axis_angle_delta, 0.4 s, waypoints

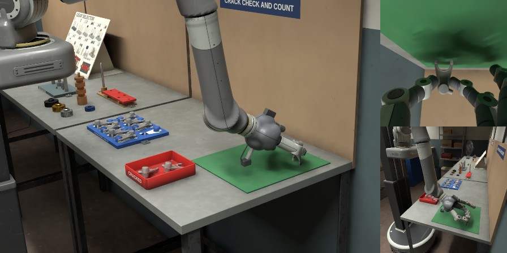R 696 -269 54, 84 -5 -54, 7 100 2, 18, tips 0 -22 176, 30 95 176, 0 19 178, -30 94 176. Base. Camera -252 -1370 652, 46 82 -34, 86 -50 -5

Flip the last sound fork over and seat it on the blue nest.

position: -1.5 0.2 -0.6; rotation: 0.11 0.99 0.01 17.4; gripper: 0.4; thumb: 0.0 0.7 -0.3; index: 0.0 0.0 0.0; middle: 0.0 -1.2 -0.5; ring: 0.0 0.0 0.0
base: 0.0 0.0 0.0
